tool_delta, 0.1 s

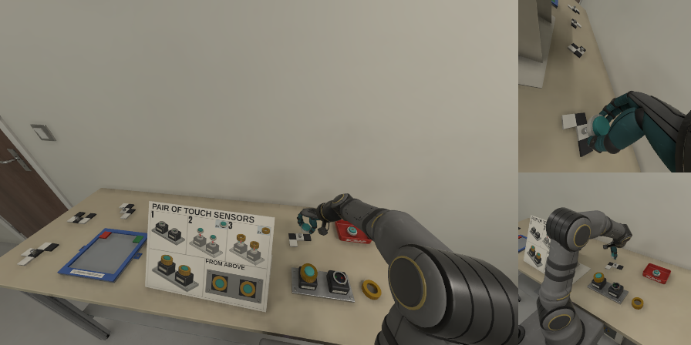R 184 551 450, 0 100 1, -59 -1 81, 34, tips 13 15 104, 18 62 105, 3 61 105. Base. Camera 660, 0 55 84, 100 0 0

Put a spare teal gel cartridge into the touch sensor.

R494472494501500501486t501516497i499491498m500494498 B500500500
